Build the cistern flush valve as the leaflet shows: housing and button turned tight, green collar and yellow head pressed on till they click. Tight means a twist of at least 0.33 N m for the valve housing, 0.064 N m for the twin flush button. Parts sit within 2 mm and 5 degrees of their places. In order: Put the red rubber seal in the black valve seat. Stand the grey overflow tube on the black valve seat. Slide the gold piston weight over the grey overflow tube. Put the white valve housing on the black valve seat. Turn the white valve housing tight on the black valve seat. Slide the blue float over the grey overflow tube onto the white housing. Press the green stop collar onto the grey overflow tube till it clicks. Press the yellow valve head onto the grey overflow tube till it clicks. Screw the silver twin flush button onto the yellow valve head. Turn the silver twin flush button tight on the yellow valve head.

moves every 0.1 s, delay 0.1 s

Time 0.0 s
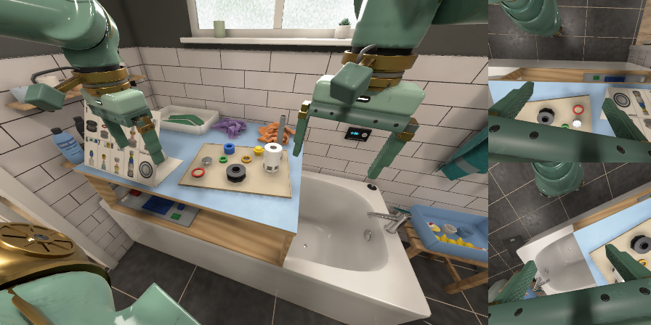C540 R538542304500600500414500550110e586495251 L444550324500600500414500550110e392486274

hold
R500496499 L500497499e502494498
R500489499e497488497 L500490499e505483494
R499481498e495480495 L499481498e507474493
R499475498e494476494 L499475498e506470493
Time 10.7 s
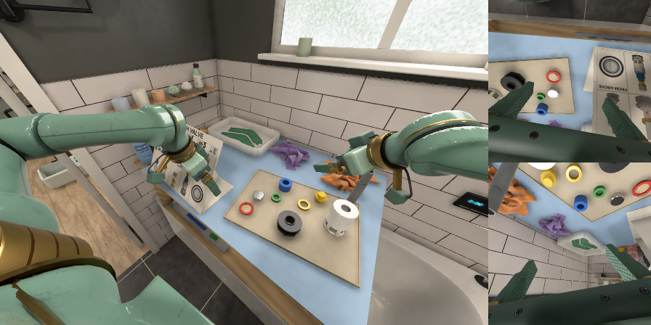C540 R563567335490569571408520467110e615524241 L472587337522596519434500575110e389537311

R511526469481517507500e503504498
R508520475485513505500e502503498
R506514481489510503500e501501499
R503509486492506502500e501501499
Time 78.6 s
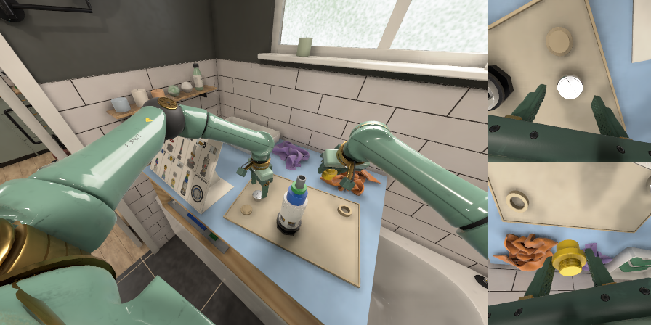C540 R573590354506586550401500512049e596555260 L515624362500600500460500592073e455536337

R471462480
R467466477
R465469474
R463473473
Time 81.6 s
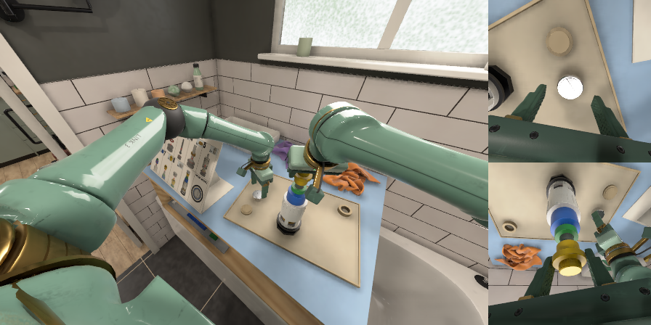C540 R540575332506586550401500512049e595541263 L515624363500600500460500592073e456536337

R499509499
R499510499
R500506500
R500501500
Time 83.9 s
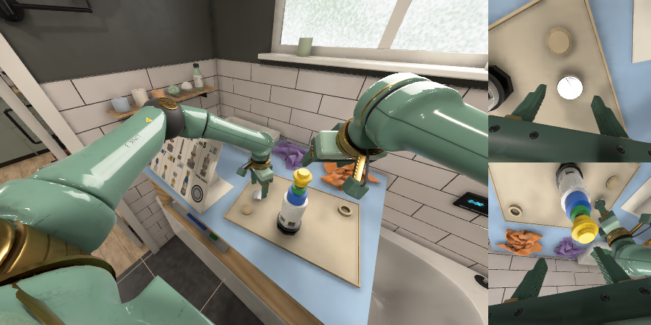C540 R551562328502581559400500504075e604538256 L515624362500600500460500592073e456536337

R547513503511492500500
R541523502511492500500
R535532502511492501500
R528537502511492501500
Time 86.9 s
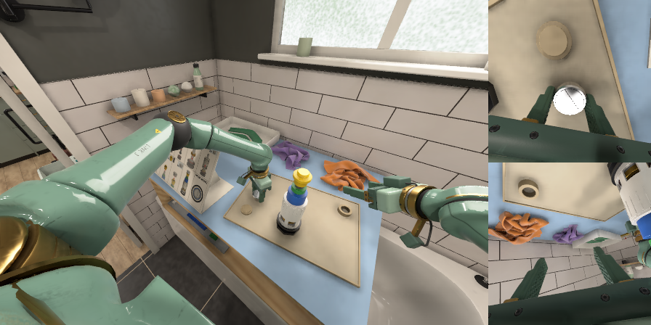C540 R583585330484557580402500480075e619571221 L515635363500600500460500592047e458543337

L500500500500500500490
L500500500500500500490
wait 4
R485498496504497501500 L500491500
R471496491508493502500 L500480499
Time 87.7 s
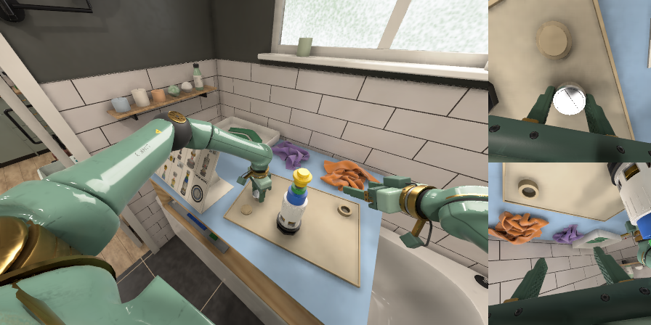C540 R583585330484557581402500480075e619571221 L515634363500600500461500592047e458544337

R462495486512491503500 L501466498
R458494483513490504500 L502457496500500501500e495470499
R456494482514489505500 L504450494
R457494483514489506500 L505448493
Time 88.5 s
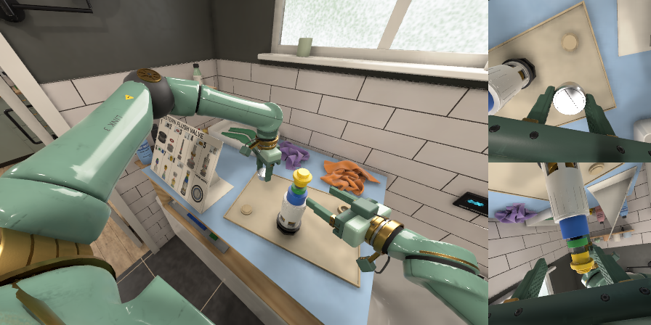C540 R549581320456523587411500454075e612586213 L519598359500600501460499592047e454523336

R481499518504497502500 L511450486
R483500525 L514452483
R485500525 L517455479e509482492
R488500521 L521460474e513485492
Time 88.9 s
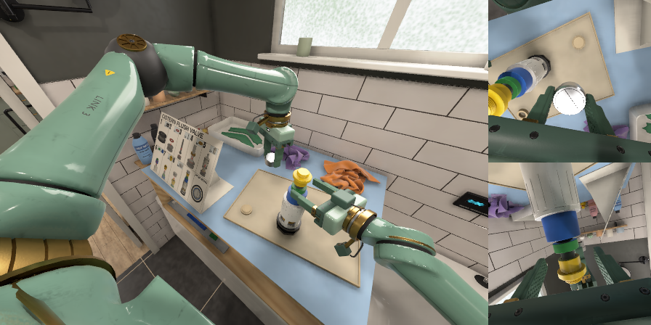C540 R541580328452517586413500451075e607590221 L524577353500600501460499592047e455510332

R493500512 L525466469500501500500e518482489
R498499503 L528474465
L527483466
L524491470
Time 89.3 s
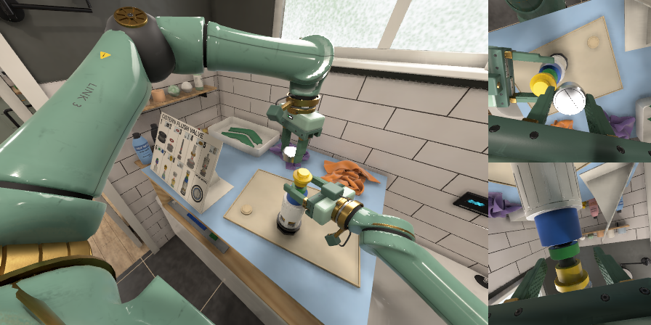C540 R538580333452518586413500451075e603590227 L534564339500600501460499592047e462503327

L516501480499500500500
L509508489
L503507495
hold
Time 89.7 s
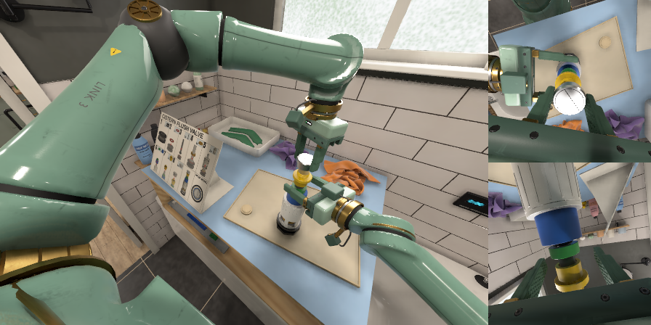C540 R539580333452518586413500451075e603590227 L540565332499600500460499592047e468501324

hold
L500500499
hold
L500500500
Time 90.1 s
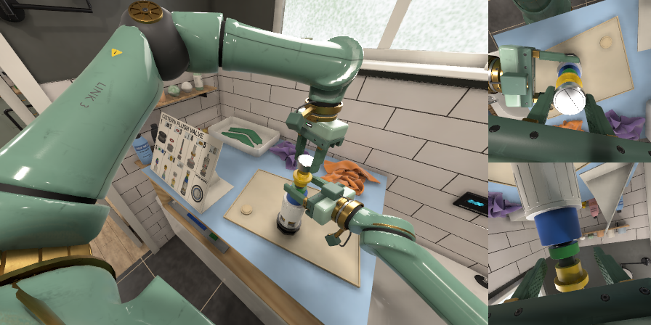C540 R539580333452518586413500451075e603590227 L540566332500600500460500592047e469502325

R500500500
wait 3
L499500499
L499503498
L499504497
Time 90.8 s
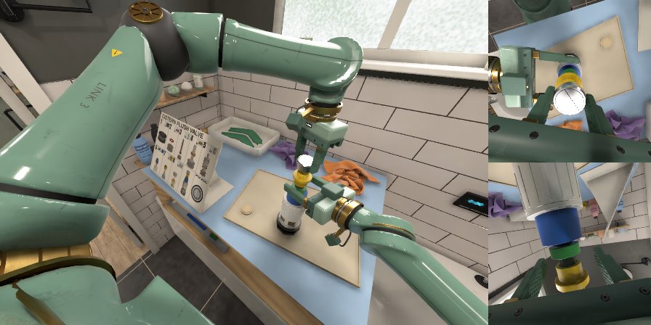C540 R539581333452518586413500451075e603590227 L540566332500600500460500592047e469502325

L499505498
L499505499
L499506499
L500505499
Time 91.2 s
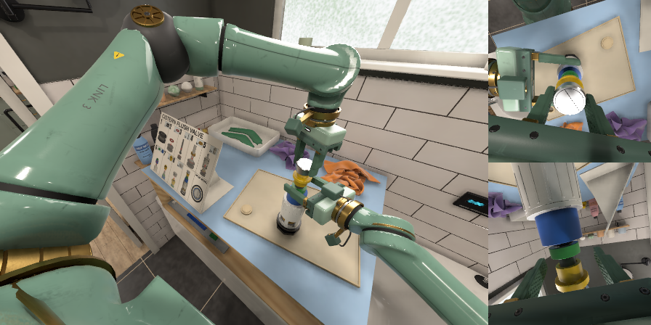C540 R539581333452518586413500451075e603590227 L540568331500600500460500592047e468503325

L500505500
L500505500
hold
hold
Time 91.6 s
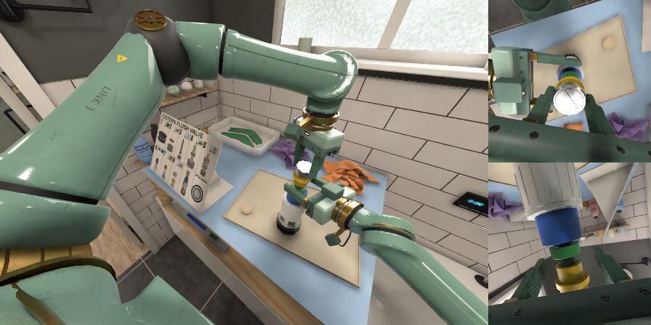C540 R539581333452518586413500451075e603590227 L540570331500600500460500592047e468504326

R501498501
R501497502500500500460 L499502500
R500497502500500500460
R499499501500500500460
R500499500500500500460
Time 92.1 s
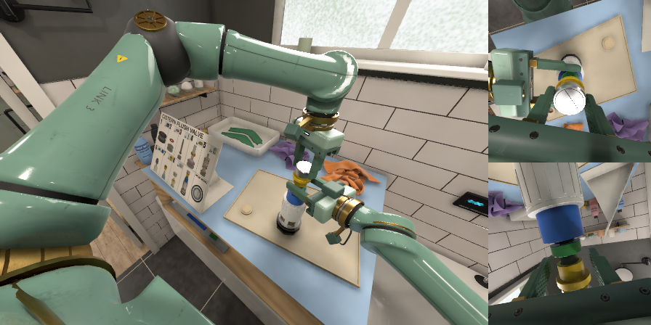C540 R539580333452518586413500451045e604590228 L540570331500600500460500592047e468504326

R500499500500500500490
R500499500500500500490
R500499500500500500490
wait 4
R500500500 L499501500500523500500
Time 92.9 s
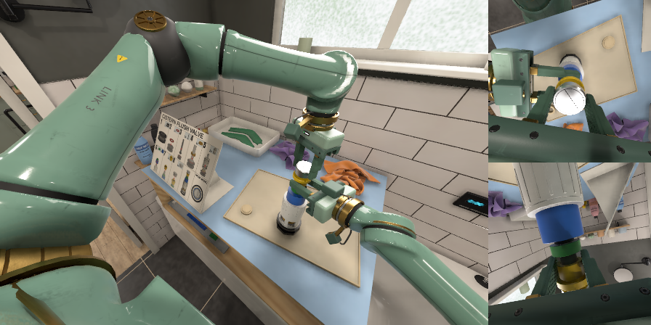C540 R539580333452518586413500451036e604590228 L540570331500600500460500592047e468504326

R500501500 L499501500501546500500
L499501500501557499500
R500502500 L499501500501558499500e497519509
L499501501501558499500
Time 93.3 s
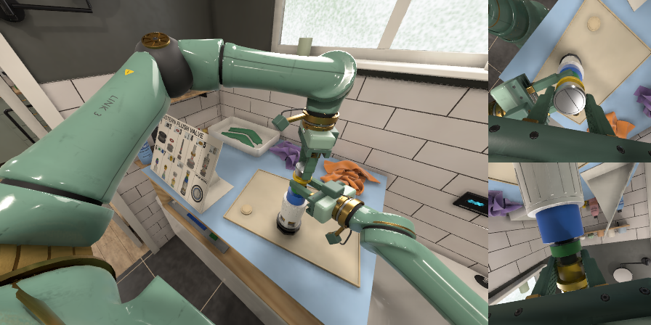C540 R539580333452518586413501451036e604590228 L540570331500600500522500597047e468510329

L499501501501558499500
L499501501501557499500
R500502500499500501500 L499501501501557499500
L499500501501558498500
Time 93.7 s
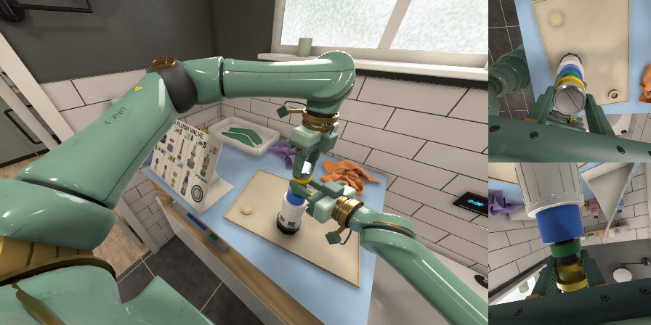C540 R539580333452517586413501451036e604590228 L540571331499600500587501549047e468518332

L499500501501558498500
L499500501501557498500
L499500501501558498500
L499500501501557498500
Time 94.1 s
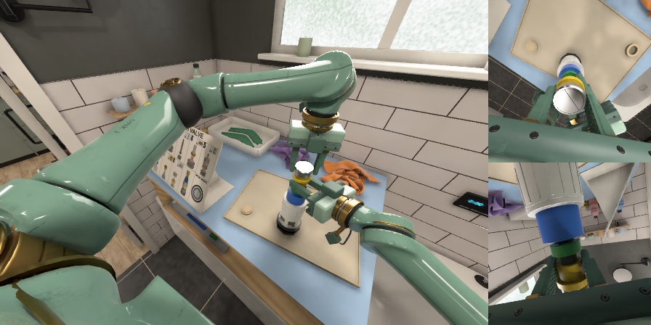C540 R539580333452517586413501451036e604590228 L540571331499600500594501467047e469527334

L499500501500557498500
L499500501500557499500
L499500501500557499500
L499500500501557499500e502514500
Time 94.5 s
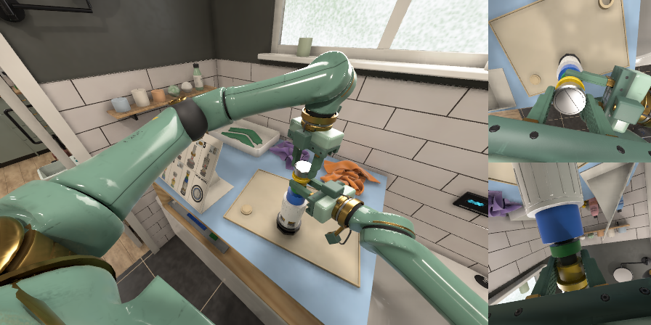C540 R539580333452517586413500451036e604590228 L540571331500600500539501408047e470535334

L499500500501558500500e500505500
L499500500500557500500
L499500500500556500500
L499500500500557500500
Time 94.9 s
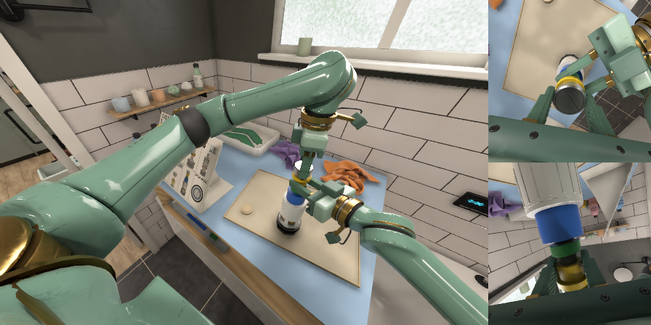C540 R539580333452517586413500451036e603590228 L540571331500600501458501409047e471539334

L498500500500554501514
L498500500500534501510
L499500500499513501500
L500500500
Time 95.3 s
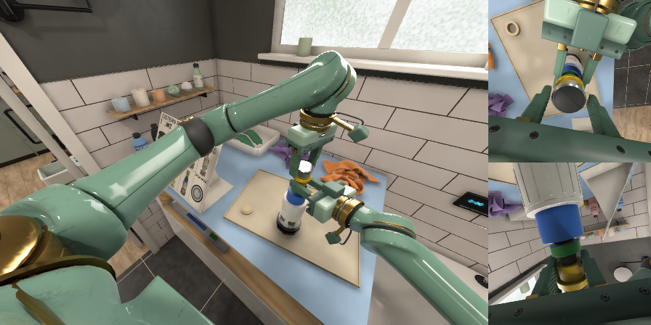C540 R539580333452517586413500451036e604590228 L540571331501600501413501451057e473546333

L500500499500496501500
L500500499500478501500
L500499499500459500500
L500500500499449500500
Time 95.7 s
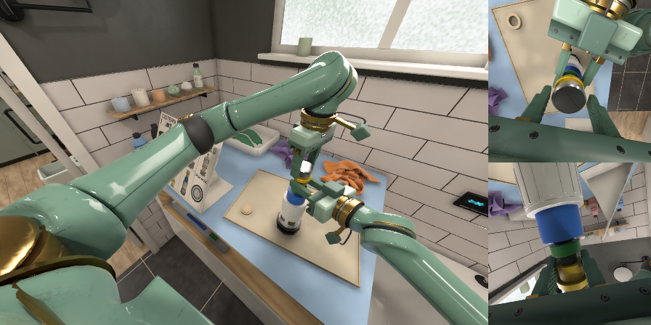C540 R539580333452517586413500451036e604590228 L540571331499600500425500434057e473544333

L500499500499447500500e493484502
L500499500499447500500
L500499499500447500500
L500500499500448501500
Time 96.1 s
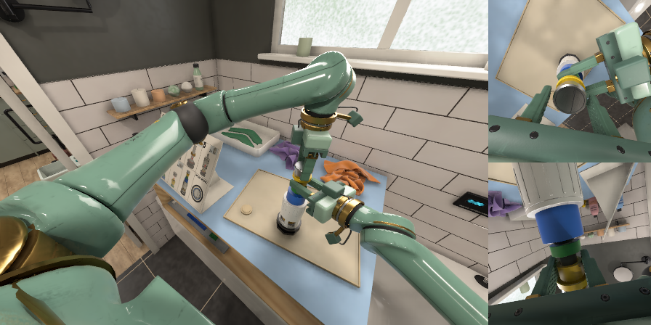C540 R539580333452517586413500451036e604590228 L540571331500600500493500400057e470537334

L500500499499448500500
L500499500499447500500
L500499500499447500500
L500499499499448501500
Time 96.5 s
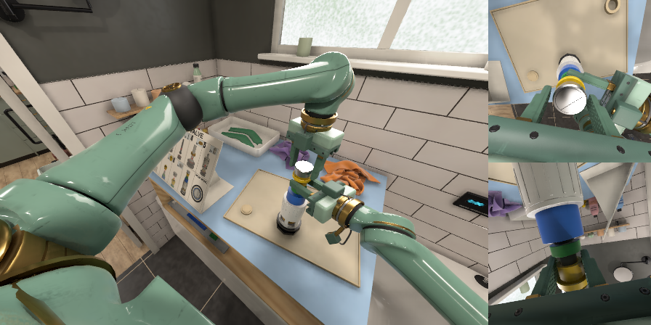C540 R539580333452517586413500451036e604590228 L540571331500600500565500424057e468529334

L500500499499448501500
L500500499500448500500
L500500499500448500500
L500499499499447501500
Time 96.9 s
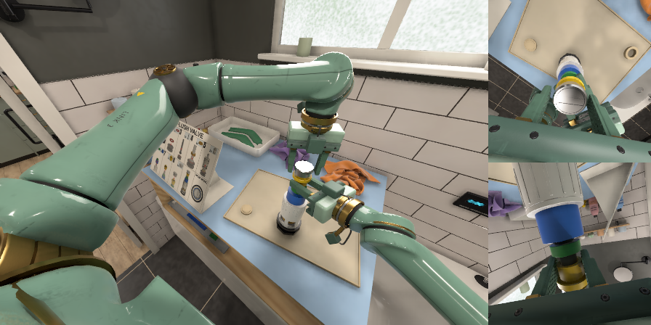C540 R539580333452517586413500451036e604590228 L540571331500600501600500491057e467521333

L500499500499447501500
L500500500499448501500
L500500499499448500500
L500500499500447500500
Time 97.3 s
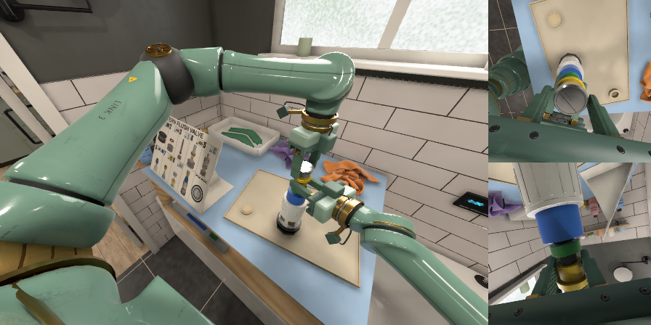C540 R539580333452517586413500451036e604590228 L540571331500600500578500563057e467513330

L500500499500447501500
L500499500499448501500
L500499500499448501500
L500500500499448501500e504487492
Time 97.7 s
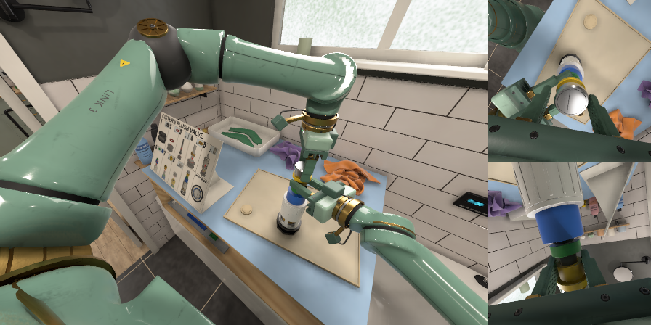C540 R539580333452517586413500451036e604590228 L540571331500600500511500599057e468506327

L500500499500448500500e501493496
L500499500500448500500e499499500
L499499500499451500500e500501501
L500500500499469500500
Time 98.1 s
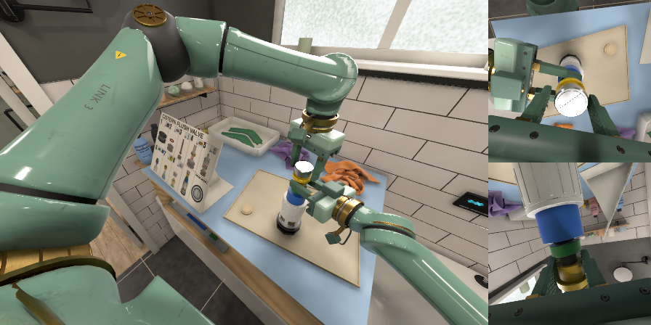C540 R539580333452517586413500451036e604590228 L540571331500600501439499579057e469502325

L500500500500488500500
hold
L499500500500500500460
L500500500500501500460
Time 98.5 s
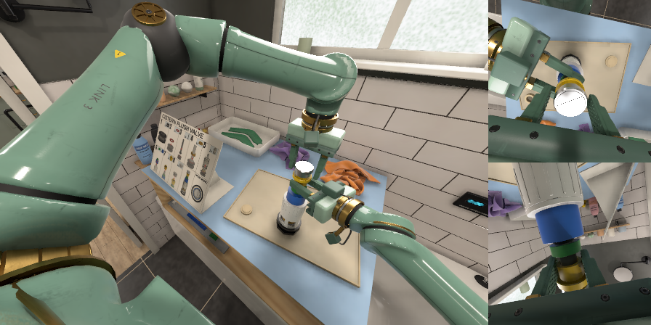C540 R539580333452517586413500451036e604590228 L540571331500600501425500566053e469502325

L500500499500501500490
L500500499500500500490
L500500499500500500490
hold
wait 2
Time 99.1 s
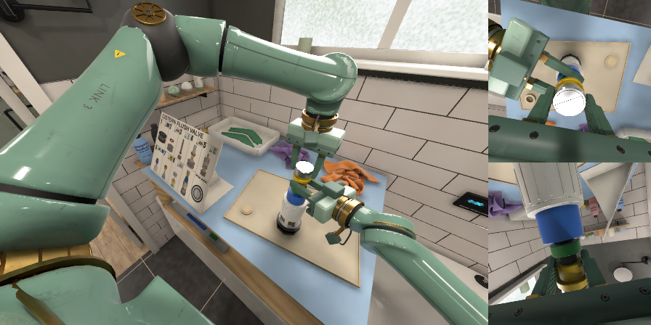C540 R539580333452517586413500451036e604590227 L540571331500600501425499566047e469502325

hold
L500500500500521500500
L500500500500543500500
L500500500500553500500
L500499500500553499500
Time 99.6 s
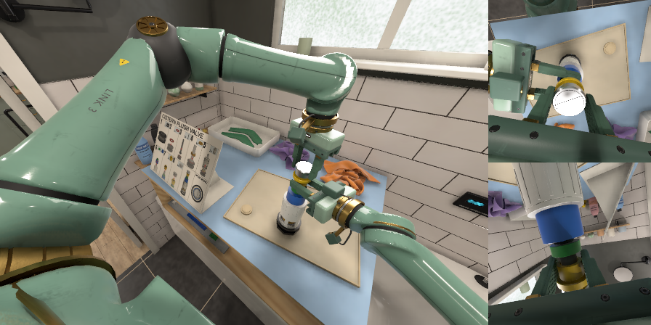C540 R539580333452517586413500451036e604590227 L540571331500600501456499590047e468505327

L500499500500553499500
L499499500500553499500
L500499499500553499500
L499499499500553500500e499515505
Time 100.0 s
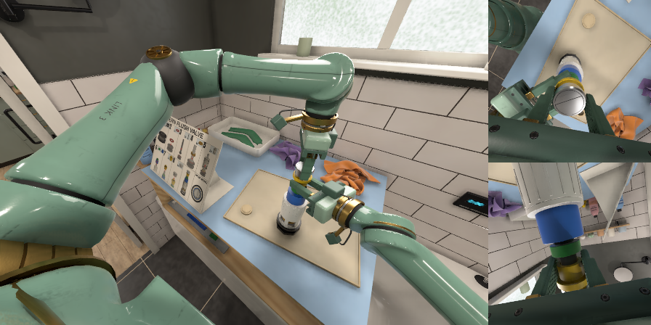C540 R539580333452517586413500451036e604590227 L540571331500600500533500594047e467514331

L500499499500552500500
L499499499500552500500
L499499499501552500500
L499499500501553500500
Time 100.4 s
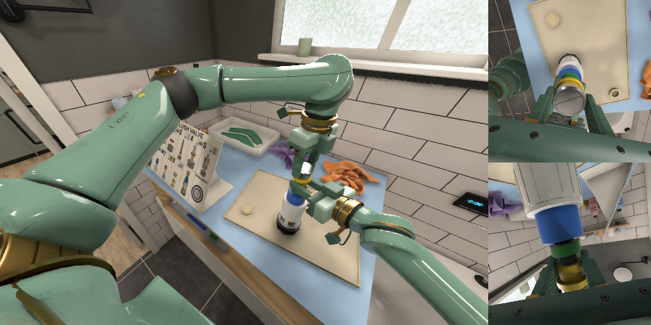C540 R539580333452517586413500451036e604590227 L540572331500600500589500545047e467522333

L499499500500553500500
L499499500500553500500
L499499500501552500500
L498499500501553500500
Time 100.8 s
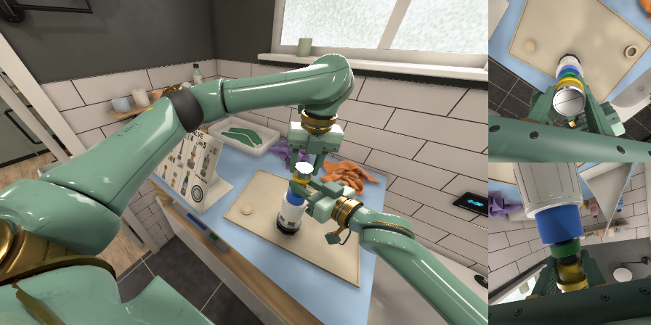C540 R539580333451517586413500451036e603590228 L540572331500600500595500469047e468530334

L498499500501552500500
L498499500501553500500
L498499501501553500500
L498499501501553500500e502507500
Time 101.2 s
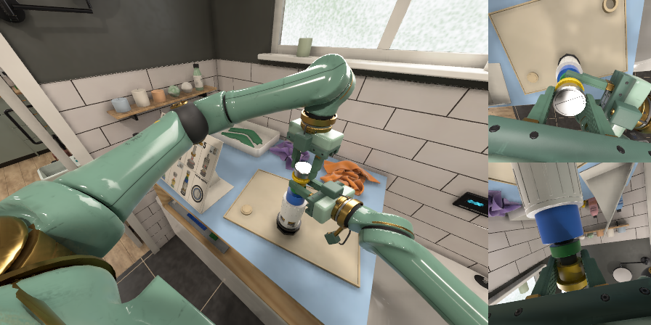C540 R538580333451517586413500451036e603590228 L540572331500600500546500411047e470537334

L498499501501553500500e501501500
L498499501501552500500e500501500
L498499501501553500500
L498499501502553500500
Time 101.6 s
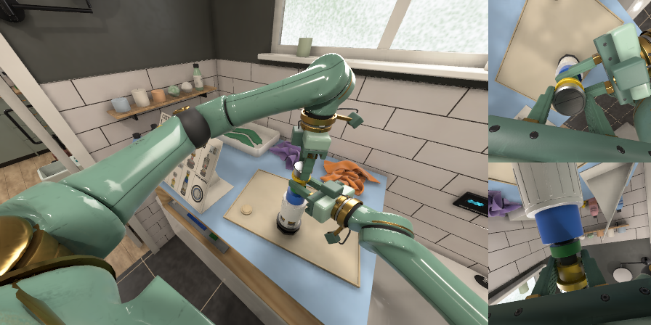C540 R538580334451517586413500451036e603590228 L540572331500600499471500404047e471540334

L498499501502552500500
L498499502501548500515
L498499502501531500511
L499499500501512500500
